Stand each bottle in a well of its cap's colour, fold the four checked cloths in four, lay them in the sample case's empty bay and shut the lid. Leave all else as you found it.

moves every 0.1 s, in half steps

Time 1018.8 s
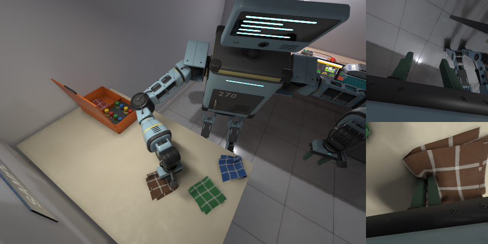C548 R496709336500600500411500454005e460646404 L667676348503600506407500536054e724620394

R495468497503500499495
R493452496
R494444499
R495444501502502501500
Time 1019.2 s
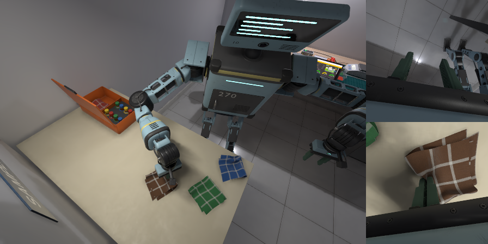C548 R495700335500600501411501454003e458643403 L667676348503600506407500536054e724620394

R494442503500504500500
R492444505500506500500
R490444506500508500500
R489444507500508500500
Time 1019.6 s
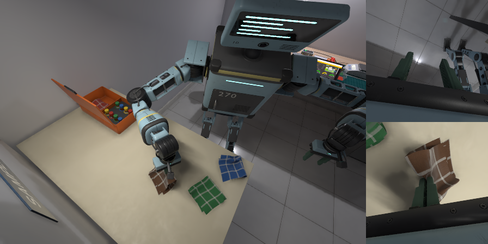C548 R493687336500600500409500458003e456638404 L667676348503600506407500536054e724620394

R487446511500512500500
R485450517502516501500
R480456526502518501500
R478460533500518500500
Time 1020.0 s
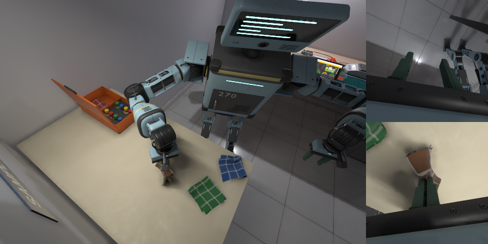C548 R490677339500600501406500466003e453634407 L667676348503600506407500536054e724620394

R478466538500518500500e475478534
R479472539500518500500
R481480535500514500500
R484486530502510501500
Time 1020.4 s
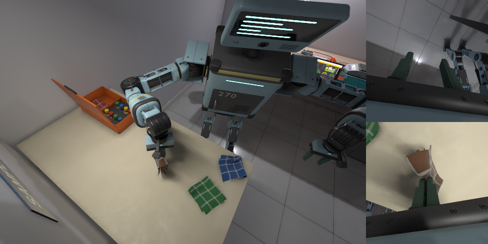C548 R485670348500600500402500480003e448630414 L667676348503600506407500536054e724620394

R489488523503508499500
R493492517500506500500
R495498509500504500500
hold
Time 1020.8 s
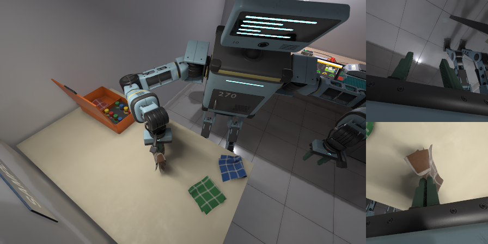C548 R483668352500600501401500484003e446629418 L667676348503600506407500536054e724620394

R500500500
hold
hold
hold
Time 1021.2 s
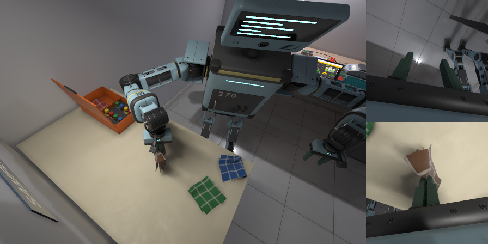C548 R483668352500600501401500484003e446629418 L667676348503600506407500536054e724620394

hold
hold
hold
hold
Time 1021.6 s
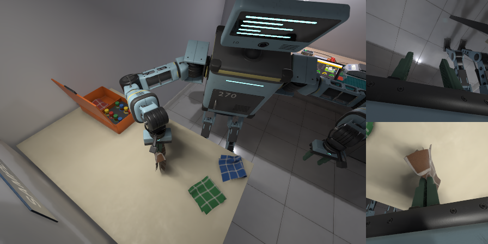C548 R483668352500600501401500484003e446629418 L667676348503600506407500536054e724620394

hold
hold
hold
hold
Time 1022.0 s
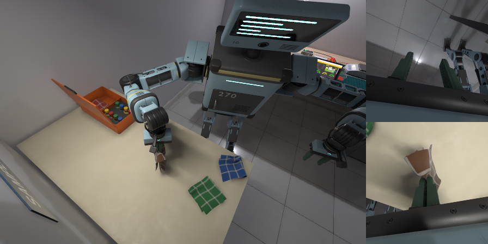C548 R483668352500600501401500484003e446629418 L667676348503600506407500536054e724620394

hold
hold
hold
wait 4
R489496510500506500500
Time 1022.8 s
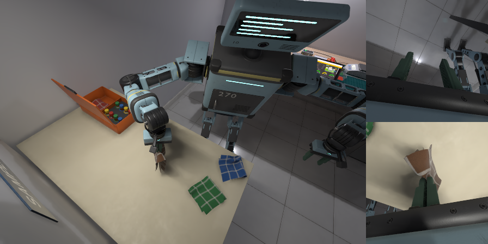C548 R483668352500600501401500485003e446629418 L667676348503600506407500536054e724620394

R479490525500514500500
R466482538500520500500
R458478547500524500500
R451478555500528500500
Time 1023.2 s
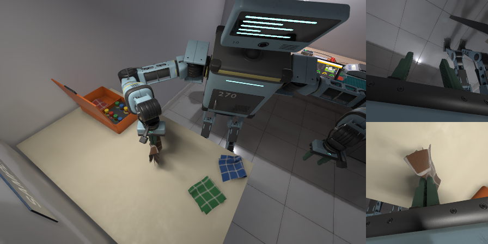C548 R475664361500600501400500500003e443626427 L667676348503600506407500536054e724620394

R450476557500530500500
R449476558500530500500
R451478559502530501500
R451480559502530501500
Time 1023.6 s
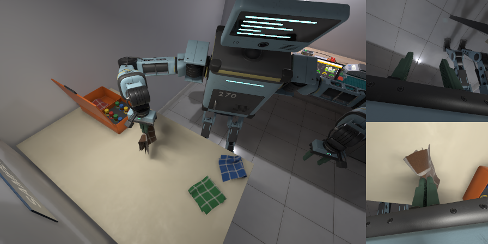C548 R464659374500600501403500523003e439620443 L667676348503600506407500536054e724620394

R451480559500530500500
R450480561500530500500
R452480562502530501500
R452482562502530501500
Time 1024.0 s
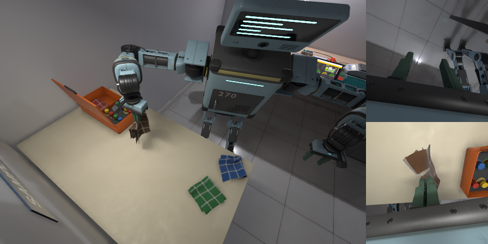C548 R454655387500600501410500544003e440612460 L667676348503600506407500536054e724620394

R452484562500532500500e516470575
R454484563500532500500
R454484563500530500500
R454482563501530503500
